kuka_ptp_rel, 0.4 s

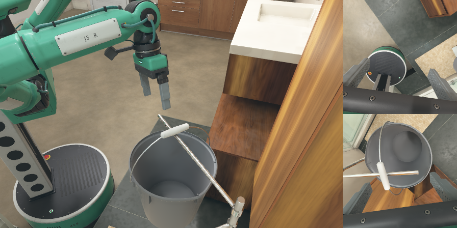R joints 7 130 4 95 117 -96 0, 434 -580 988, 3 -25 -97, -9 96 -25, 110. L joints 135 -5 -110 57 -40 98 -124, 570 -99 1012, 0 0 -100, 0 -100 0, 110. Torso joints 484. Camera 251 -1063 1374, 33 68 -65, 90 -43 1

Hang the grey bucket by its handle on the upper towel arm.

R: PTP_REL {A1 0.09, A2 0.46, A3 0.44, A4 0.65, A5 0.37, A6 -0.19, A7 0.76}
L: PTP_REL {A1 0.02, A2 0.08, A3 0.01, A4 0.10, A5 0.00, A6 -0.03, A7 0.02}
